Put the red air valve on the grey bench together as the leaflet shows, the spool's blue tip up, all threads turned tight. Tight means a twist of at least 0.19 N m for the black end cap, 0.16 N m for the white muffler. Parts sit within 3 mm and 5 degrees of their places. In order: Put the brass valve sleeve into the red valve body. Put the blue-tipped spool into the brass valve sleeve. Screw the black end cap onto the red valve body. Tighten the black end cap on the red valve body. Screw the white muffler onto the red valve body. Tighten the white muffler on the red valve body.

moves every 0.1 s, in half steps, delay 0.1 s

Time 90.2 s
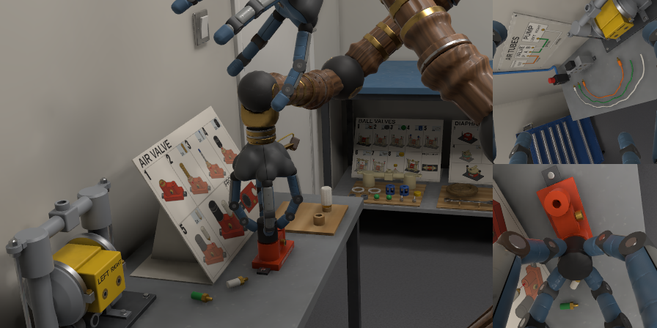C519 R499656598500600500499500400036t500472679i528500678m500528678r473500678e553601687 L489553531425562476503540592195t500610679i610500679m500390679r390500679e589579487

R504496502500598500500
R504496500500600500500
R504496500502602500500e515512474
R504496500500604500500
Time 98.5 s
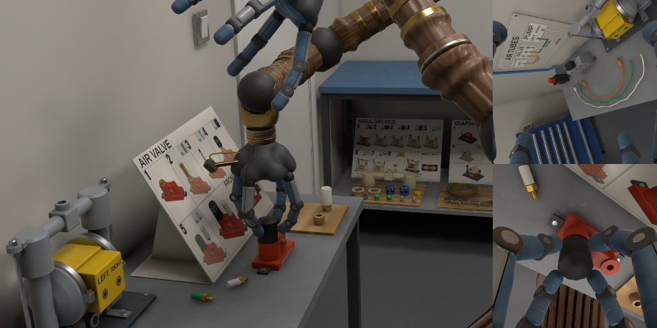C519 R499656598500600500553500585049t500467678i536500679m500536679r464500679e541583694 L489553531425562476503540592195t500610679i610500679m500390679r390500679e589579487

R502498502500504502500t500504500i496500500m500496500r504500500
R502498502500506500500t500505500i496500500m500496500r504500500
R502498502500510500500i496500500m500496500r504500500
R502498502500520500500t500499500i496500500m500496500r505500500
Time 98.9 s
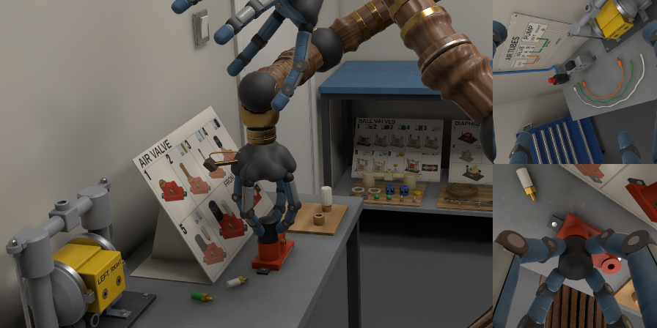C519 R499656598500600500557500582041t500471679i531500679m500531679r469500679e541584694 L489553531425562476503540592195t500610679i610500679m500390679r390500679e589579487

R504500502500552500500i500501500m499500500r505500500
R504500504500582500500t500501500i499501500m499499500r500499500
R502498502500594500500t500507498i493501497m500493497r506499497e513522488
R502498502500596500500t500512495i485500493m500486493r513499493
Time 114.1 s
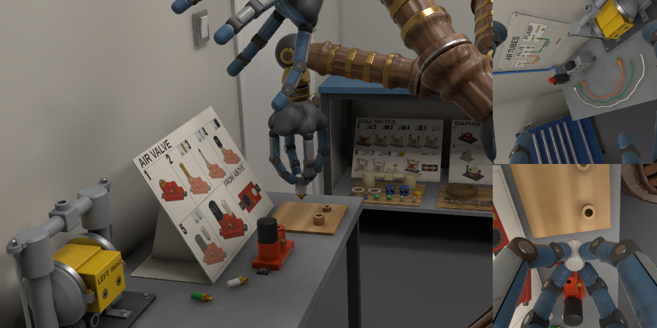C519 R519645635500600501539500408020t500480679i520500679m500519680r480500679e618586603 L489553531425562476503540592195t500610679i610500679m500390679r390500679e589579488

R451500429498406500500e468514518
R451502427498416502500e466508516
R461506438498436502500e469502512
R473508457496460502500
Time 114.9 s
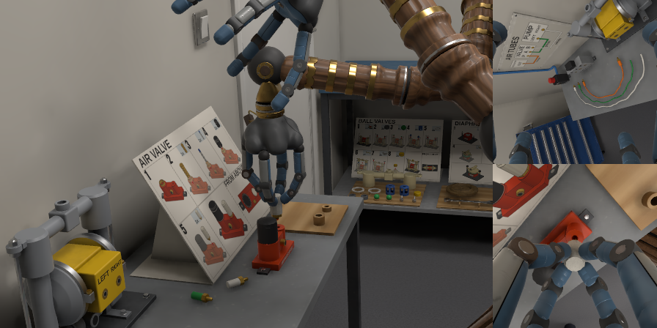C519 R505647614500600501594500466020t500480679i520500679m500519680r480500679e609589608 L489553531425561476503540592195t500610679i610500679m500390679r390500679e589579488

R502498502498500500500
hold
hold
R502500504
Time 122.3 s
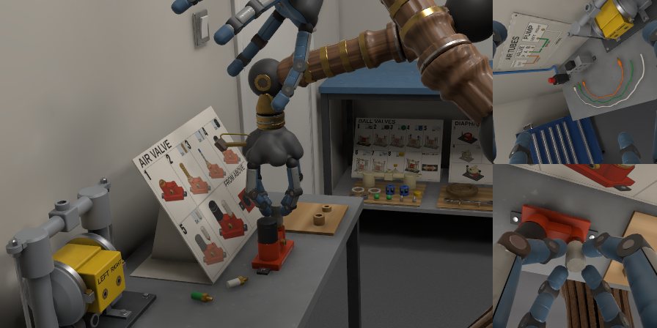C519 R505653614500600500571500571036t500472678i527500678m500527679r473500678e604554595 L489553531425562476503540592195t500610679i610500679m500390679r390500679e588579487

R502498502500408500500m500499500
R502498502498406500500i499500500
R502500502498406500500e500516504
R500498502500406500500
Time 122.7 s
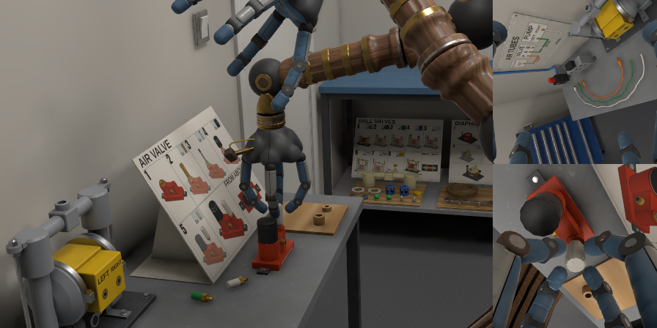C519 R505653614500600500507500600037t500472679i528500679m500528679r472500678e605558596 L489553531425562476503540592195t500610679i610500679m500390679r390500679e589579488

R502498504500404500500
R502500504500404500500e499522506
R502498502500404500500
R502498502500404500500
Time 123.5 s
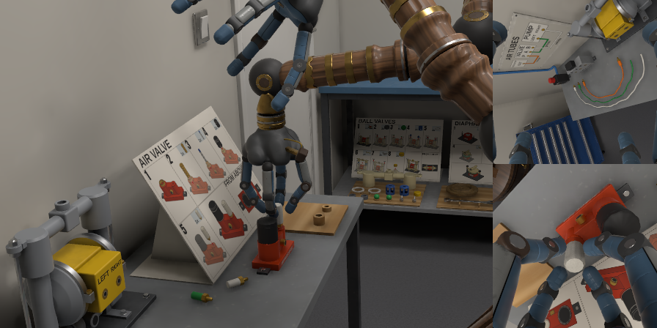C519 R505653614500600501401500516037t500472679i528500679m500528679r472500678e607567598 L489553531425561476503540592195t500610679i610500679m500390679r390500679e589579488

R502498502498404500500
R502498502500404500500e499528512
R502500502500406500500
R502500502500406500500e497528512
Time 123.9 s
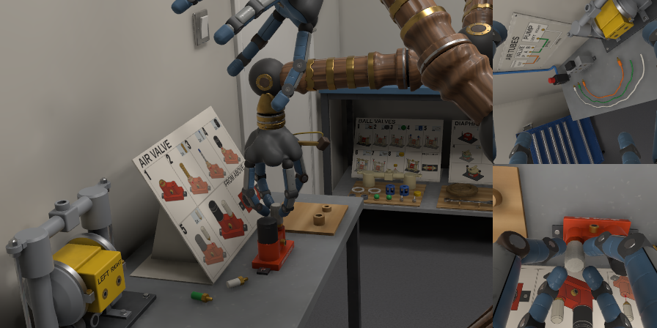C519 R505653614500600500417500445037t500472679i528500679m500528679r472500678e608573600 L489553531425562476503540592195t500610679i610500679m500390679r390500679e589579488

R502500502500404500500
R502498502498408500500e497524512
R502498504500412500500e495510507
R502498502500414500500
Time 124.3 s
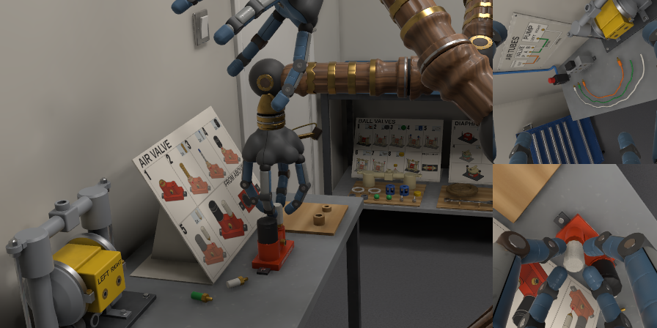C519 R505653614500600500475500403037t500472679i528500679m500528679r472500678e609579602 L489553531425562476503540592195t500610679i610500679m500390679r390500679e589579488

R502498502500410500500e496524515
R500498502500416500500
R502500502498450500500
hold
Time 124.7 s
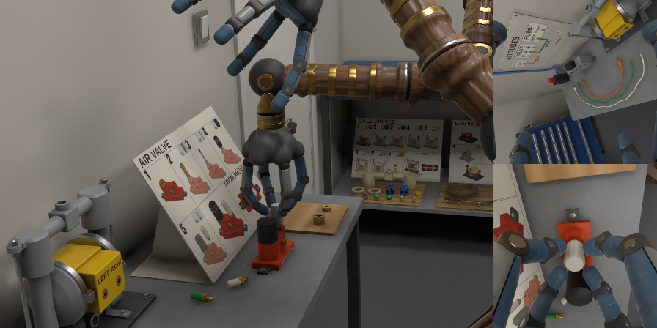C519 R505653614500600501540501408037t500472679i528500679m500528679r472500678e609584605 L489553531425561476503540592195t500610679i610500679m500390679r390500679e589579488

hold
Rm500499500
R502498502500504500500t500505500i495500500m500495500r504500500
R502498502500506500500
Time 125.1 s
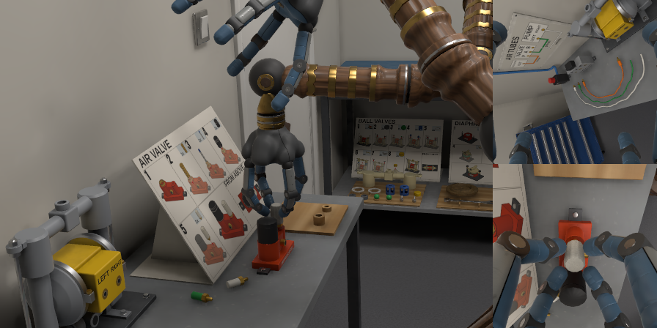C519 R505653614500600500546500411037t500472679i528500679m500528679r472500678e609585605 L489553531425561476503540592195t500610679i610500679m500390679r390500679e589579488

Rt500505500i495500500m500495500r504500500
R502498502500504500500t500505500i495500500m500494500r504500500
R502498502500504500500t500505500i495500500m500494500r504500500
R502498502500504500500t500500499i495500500m500494500r504500501
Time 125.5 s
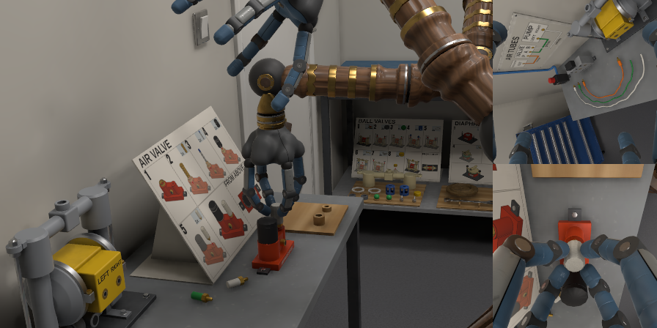C519 R505653614500600500543500410026t500477679i523500679m500522679r476500679e609585605 L489553531425562476503540592195t500610679i610500679m500390679r390500679e589579488

R502500502500510500500t500499499i500500499m500499499r505500500
R502500502500522500500t500507497i492500496m500492496r506500497e495488495
R500500502500552500500t500515494i482501490m499482490r516500490
R502500502500582500500t500519491i476501486m499476486r522500486e494468485
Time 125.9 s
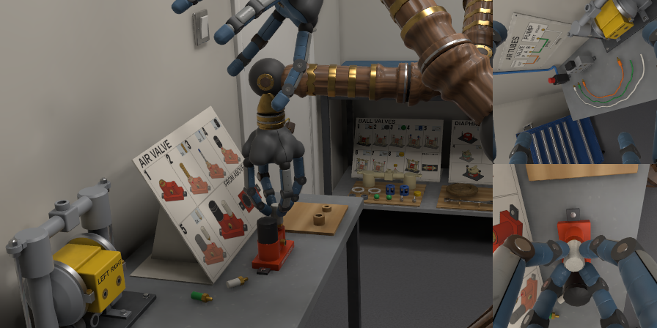C519 R505653614500600500535500406023t500478679i521499679m501521680r479500680e609583605 L489553531425561476503540592195t500610679i610500679m500390679r390500679e589579488

R502498502500596500500i476501486m499475485r522499486
R502498500500598500500t500518489i474500484m500472482r525499484e494466487
R502498500500598502500t500520488i471500482m500470480r527498482
R502498502500598500500e493468489
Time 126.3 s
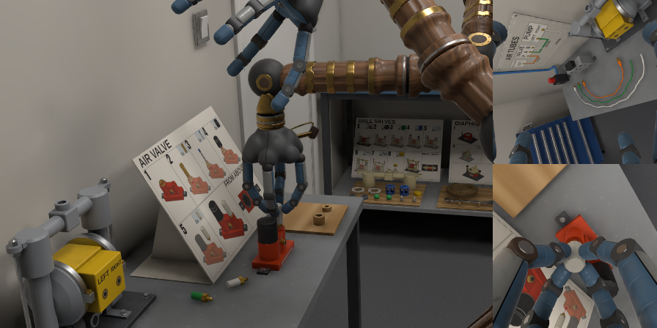C519 R505653614500600500467500406020t500480679i520500679m500520679r480501678e608577601 L489553531425562476503540592195t500610679i610500679m500390679r390500679e589579488

R502498502500598500500i472500482
R502498502500596500500m500470481e491470491
R502496502500594500500
R502498502500594500500
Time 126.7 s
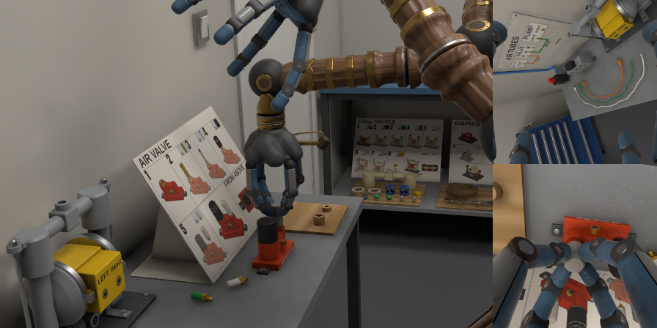C519 R505653614500600500411500454020t500480679i520500678m500520679r480500678e608570599 L489553531425561476503540592195t500610679i610500679m500390679r390500679e589579488

R502498502500594500500e491474493
R502498502500594500500
R502498502502594500500
R502498502502594500500e492478497
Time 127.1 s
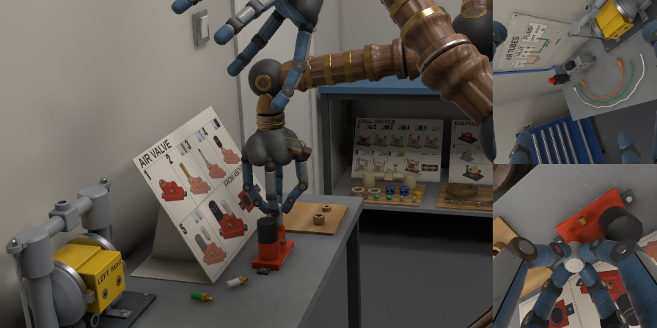C519 R505653614500600500403500525020t500480679i520500678m500520679r480500678e606564597 L489553531425562476503540592195t500610679i610500679m500390679r390500679e589579487

R502498502500594502500
R502498502500592502500e492478497
R502498502500592500500
R502498502500594500500
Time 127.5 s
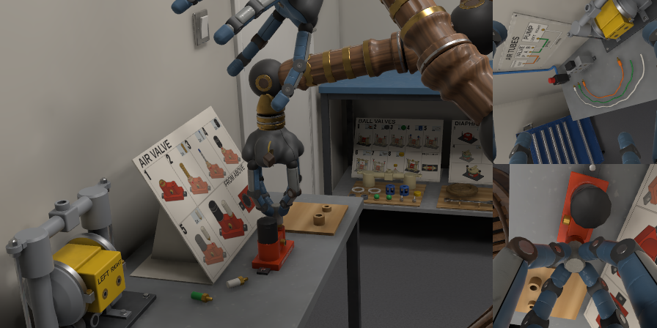C519 R505653614500600500443500582020t500480679i520500678m500520679r480500678e606560596 L489553531425561476503540592195t500610679i610500679m500390679r390500679e589579488

R502498502500594500500e490474497
R502498500500594500500e486466498
R502498500500594500500e488474499
R502498500500594500500
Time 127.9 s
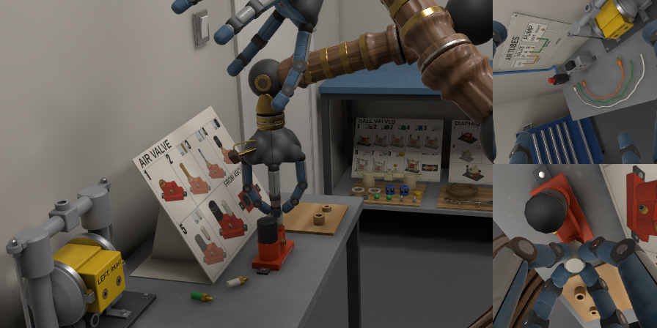C519 R505653614500600500513500599020t500480679i520500678m500520679r480500678e604554595 L489553531425561476503540592195t500610679i610500679m500390679r390500679e589579488

R502498500500594500500e492490501
R502498500500592500500
R502498500500592500500e490490501
R502498500500594500500
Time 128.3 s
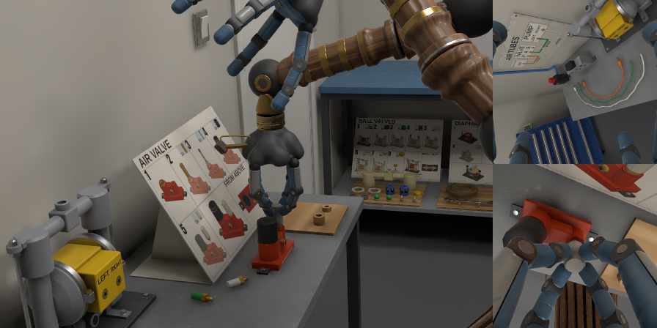C519 R505653614500600500575500566020t500480679i520500678m500520679r480501678e603551595 L489553531425561476503540592195t500610679i610500679m500390679r390500679e589579488

R502498500500594500500e488482501
R502498500500566500500e486474502
R502498500500526500500
hold
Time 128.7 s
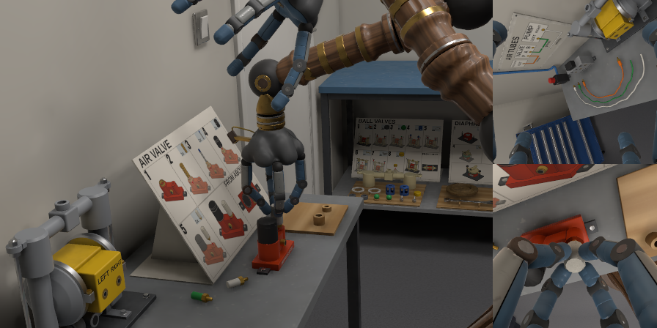C519 R505653614500600500600500508020t500480679i520500678m500520679r480500678e601546595 L489553531425561476503540592195t500610679i610500679m500390679r390500679e589579488

hold
R502498500500496500500t500513493i481501490m500480489r519498489
R502498500500492500500t500503499i495500498m500495498r505500498
R502498500498488500500t500499500i501500500m500501500r499500500
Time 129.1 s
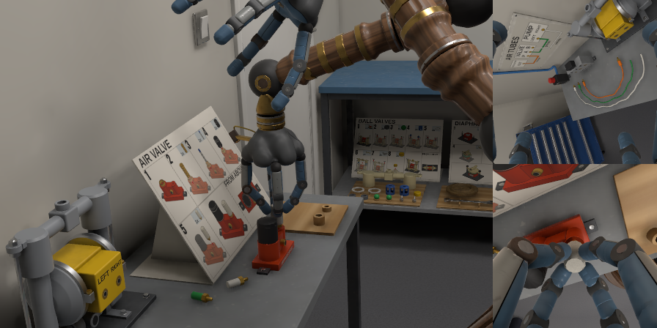C519 R505653614500600501600500506020t500480679i520500679m500520679r480500678e601546595 L489553531425562476503540592195t500610679i610500679m500390679r390500679e589579488

R502498500498482500500t500499500i501500500m500501500r499500500
R502498502500454500500t500498499i501500499m500501499r498500499
R502498502500424500500t500498499i502499499m500502499r498500499e508540503
R502498502500410500500t500494499i506499499m501507499r494500499
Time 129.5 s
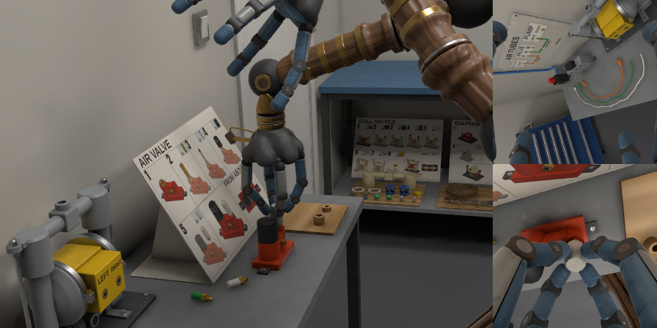C519 R505653614500600500597500525025t500478679i522501679m500522680r478500679e601547595 L489553531425562476503540592195t500610679i610500679m500390679r390500679e589579488

R502500502500408500500t500495500i506499499m500507499r495500500
R502498502498406500500i504500500m500504500r496500501
R502500504498406500500e498516504
R502500502500406500500i500500501
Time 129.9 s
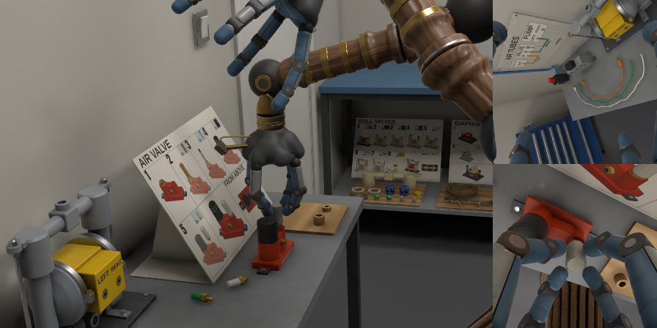C519 R505653614500600500557500582036t500472678i528500678m500528678r473500678e604554595 L489553531425562476503540592195t500610679i610500679m500390679r390500679e589579487

R500498502500404500500e498516504
R502498502500404500500
R502498502498406500500
R502500502498404500500e497520506
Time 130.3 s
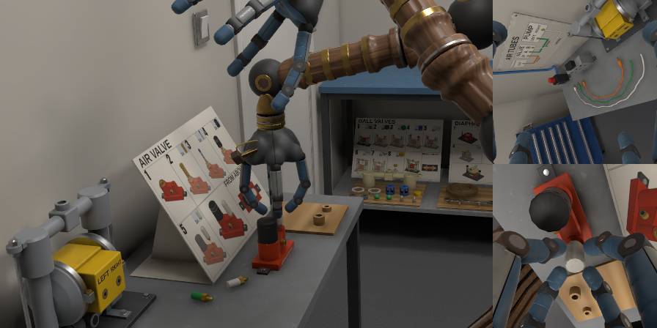C519 R505653614500600501487499599036t500472679i528500679m500528679r472500679e605558596 L489553531425562476503540592195t500610679i610500679m500390679r390500679e589579488

R502498504500404500500
R502498502500406500500e497520506
R502500502500406500500
R502498502500404500500e497520506
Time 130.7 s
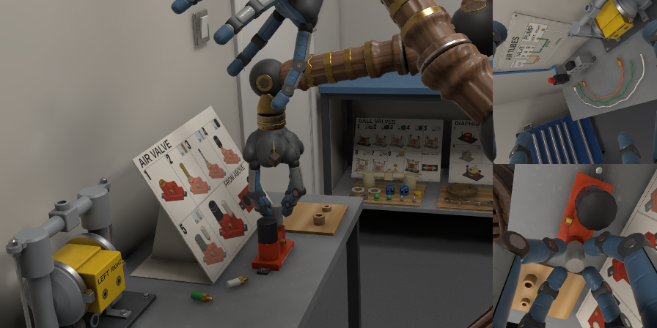C519 R505653614500600500424500564036t500472679i528500679m500528679r472500679e606562596 L489553531425562476503540592195t500610679i610500679m500390679r390500679e589579488

R502498502500404500500
R500498502500404500500
R502500502500404500500e497526510
R502500502500406500500
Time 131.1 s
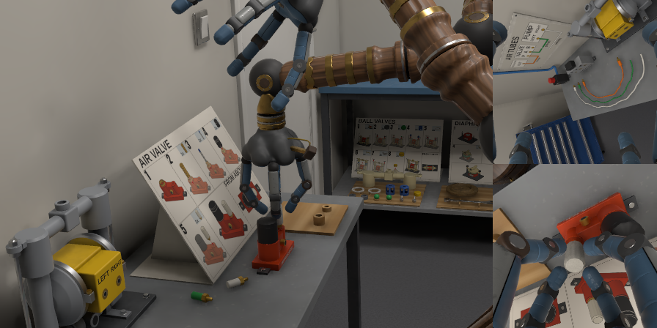C519 R505653614500600500400500496036t500472679i528500679m500528679r472500679e608568598 L489553531425562476503540592195t500610679i610500679m500390679r390500679e589579488

R502498502500406500500e497524510
R502498502500404500500
R502498502500404498500e497526512
R502500504500406500500
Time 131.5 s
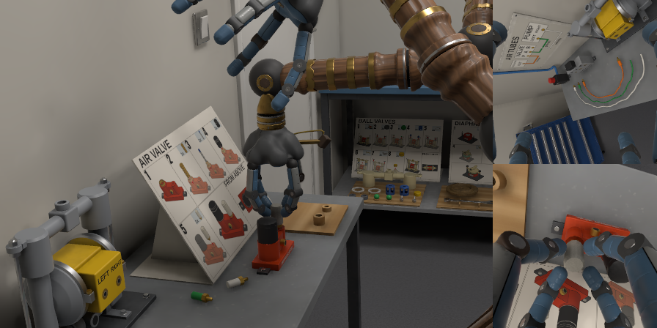C519 R505653614500600500429500429036t500472679i528500679m500528679r472500679e609574600 L489553531425562476503540592195t500610679i610500679m500390679r390500679e589579488

R502498502498408500500e497526512
R502498502500412500500
R500498502500414500500e495510507
R502500502500412500500
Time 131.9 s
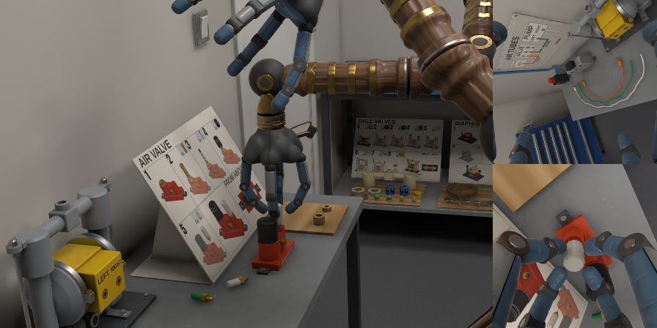C519 R505653614500600500492500400036t500472679i528500679m500528679r472500679e609580603 L489553531425562476503540592195t500610679i610500679m500390679r390500679e589579488

R502498502500420500500e495518511
R502500504500454500500
R502498502498486500500
hold
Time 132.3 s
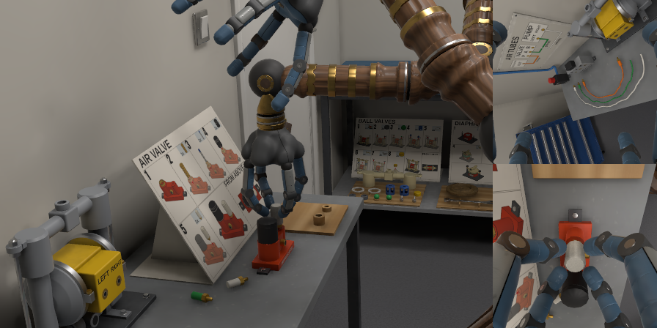C519 R505653614500600501545501411036t500472679i528500679m500528679r472500679e609583604 L489553531425562476503540592195t500610679i610500679m500390679r390500679e589579488

hold
R502498502500504500500t500503500i496500500m500496500r504500500
R502498502500506500500t500504500i495500500m500495500r505500500
R502498502500506500500t500504500i494500500m500495500
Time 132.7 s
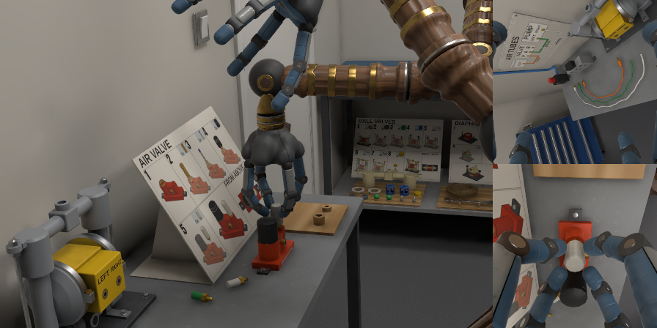C519 R505653614500600500545500411035t500473679i527500679m500528679r473500679e609583604 L489553531425562476503540592195t500610679i610500679m500390679r390500679e589579488

Rt500504500i494500500m500495500r505500500
R502498502500504500500t500504500i494500500m500495500r505500500
R502500502500506500500t500504500i499500499m500495500r505500500
R502500502500510500500t500501499i497500498m500498499r502500499
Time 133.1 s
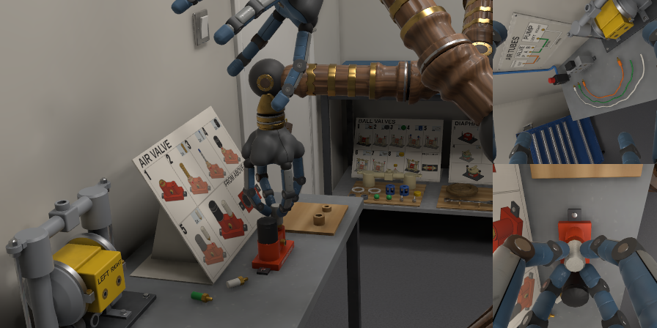C519 R505653614500600500542500409025t500477679i522500680m500522679r478500679e609583604 L489553531425562476503540592195t500610679i610500679m500390679r390500679e589579488

R502500502500520500500t500507496i486500493m500488494r512500494
R502500502500552500500t500514492i476500487m499479487r521499487e495480493
R502498502500584500500t500515492i476500486m499478487r522499487
R502498502500596500500t500516491i474500485m500477485r524499485e492466487
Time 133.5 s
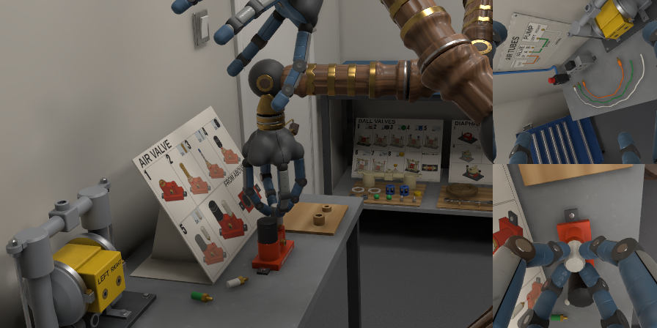C519 R505653614500600500521500402022t500479678i521500679m500520679r480500679e609580603 L489553531425562476503540592195t500610679i610500679m500390679r390500679e589579488

R502498502500598502500t500518490i472500483m500474484r526500484
R502498502500596502500t500518489i471500482m500473483r528500482e492466487
R502498502500594500500
R502498502500594500500
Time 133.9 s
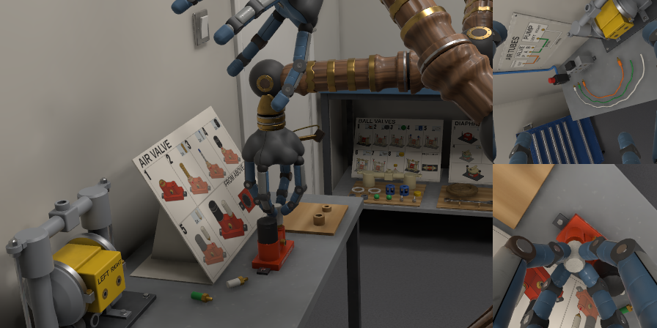C519 R505653614500600500449500414020t500479678i520500679m500519678r480500678e608573600 L489553531425561476503540592195t500610679i610500679m500390679r390500679e589579488

R502496502500594500500e491474493
R502496502500594500500
R502498502500594500500e491472493
R502498502500594500500
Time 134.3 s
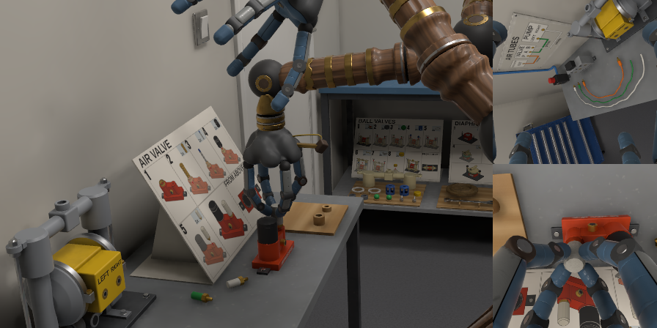C519 R505653614500600500405500470020t500480678i520501679m500520678r480500678e607568598 L489553531425562476503540592195t500610679i610500679m500390679r390500679e589579488

R502496502500594500500
R502496502500592500500e492478497
R502498502500592502500
R504498502500594502500e490480497
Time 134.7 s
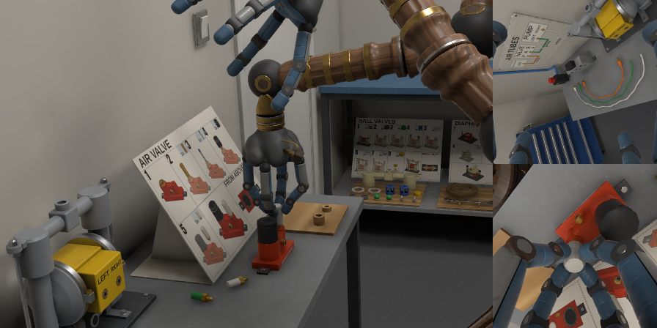C519 R505653614500600500408500540020t500480678i520501679m500520678r480500678e606562597 L489553531425562476503540592195t500610679i610500679m500390679r390500679e589579488

R502496502500594500500
R502498500500594500500
R502498500500594500500e492476497
R502496502500594500500i472498483m502473483e487460495
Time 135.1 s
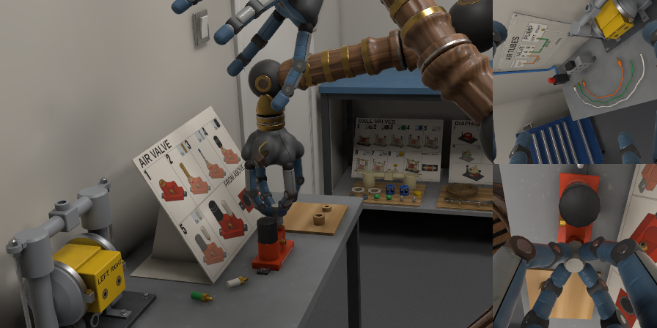C519 R505654614500600500458500591020t500480678i520501679m500520678r480500678e605558596 L489553531425562476503540592195t500610679i610500679m500390679r390500679e589579488

R502496500500594500500
R502498500500592500500e490484501
R502498500500592502500
R502498500500594502500e490488501
